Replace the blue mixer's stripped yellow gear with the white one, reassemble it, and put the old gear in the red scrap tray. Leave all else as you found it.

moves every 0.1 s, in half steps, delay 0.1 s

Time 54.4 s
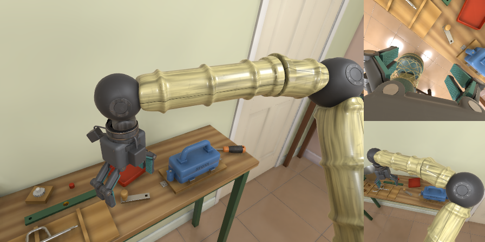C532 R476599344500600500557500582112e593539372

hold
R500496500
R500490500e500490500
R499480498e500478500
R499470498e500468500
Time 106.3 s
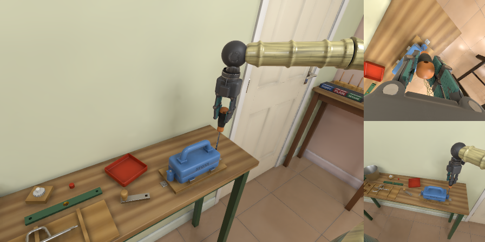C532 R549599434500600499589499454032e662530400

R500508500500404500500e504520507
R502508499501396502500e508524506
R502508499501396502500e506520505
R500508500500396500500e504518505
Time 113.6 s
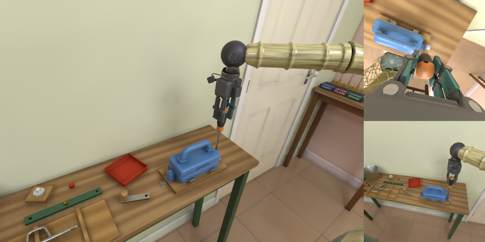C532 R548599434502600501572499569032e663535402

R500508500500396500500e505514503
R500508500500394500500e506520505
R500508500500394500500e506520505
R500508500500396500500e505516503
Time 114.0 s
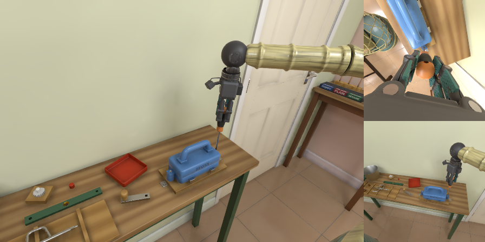C532 R548599434501600501502499600032e664538402

R500508500500396500500e505516503
R500508500500396500500e505516503
R500508500500394500500e505516503
R500508500500394500500e505516503
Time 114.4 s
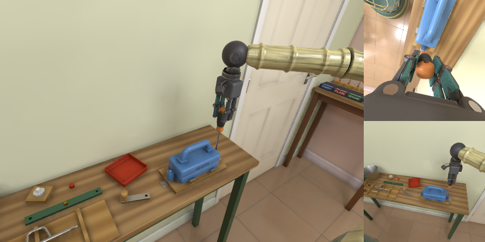C532 R548599434500600502431499573032e665540403

R500508500500396500500e505514503
R500508500500394500500e505514503
R500508500500394500500e505514503
R500508500500396500500e505516503
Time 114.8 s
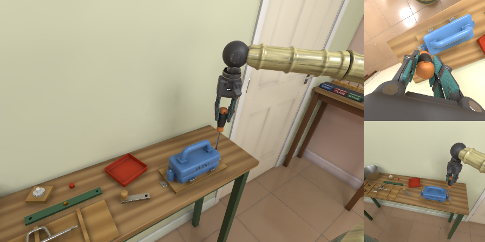C532 R548599434499600501400499503032e665543403

R500508500501394502500
R500508500501398502500
R498508501500412500500
R498508501500430500500
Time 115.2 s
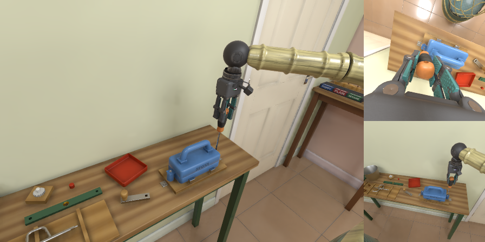C532 R549599434498600500426499432032e666545404

R498508501500458500500
R500508500
R500508500501498502500
hold
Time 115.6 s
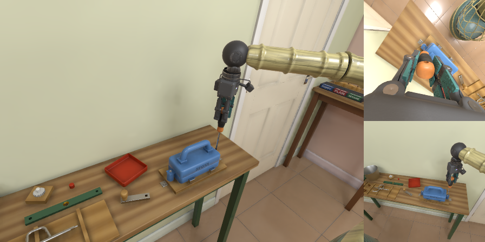C532 R548599434499600500452499412032e665545404

R500506500
R500498500
R501490502500504500500
R500488500500526500500e502502499
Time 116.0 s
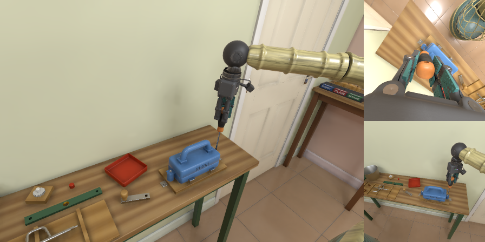C532 R549599434499600500452499412032e665545404

R499492498502554499500e502502499
R499498498500578500500
R498498499500594500500
R498498499500602500500
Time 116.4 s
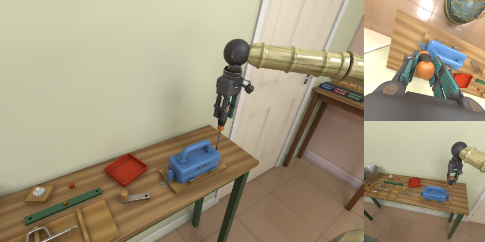C532 R549598434499600500418499442032e666545404

R499498498500604500500e499492498
R499498498500604500500
R500498500500604500500
R500498500500604500500e498492499
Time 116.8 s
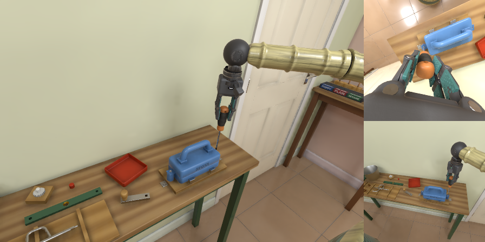C532 R549598434499600501401499517032e665542403

R499500498500602500500
R498498499500602500500
R498498499500604500500e493486498
R499498498499604498500
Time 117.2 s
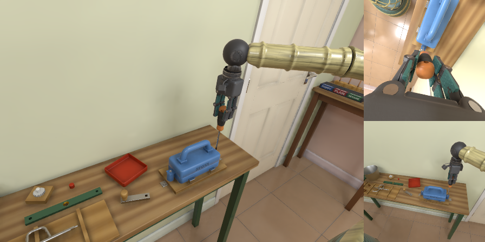C532 R549598434500600502441499581032e665539402

R499498498499604498500e496490499
R498498499500604500500
R499500498500604500500
R499498498500604500500e497486497
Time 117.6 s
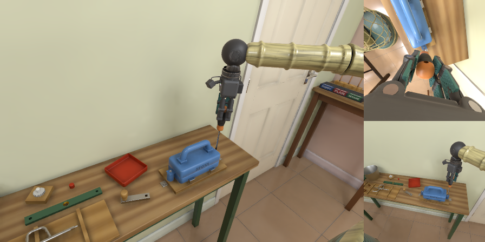C532 R548598434501600501516499599032e664537402

R498498499500602500500
R498498501500604500500
R500498500500604500500e496486495
R499498498500602500500
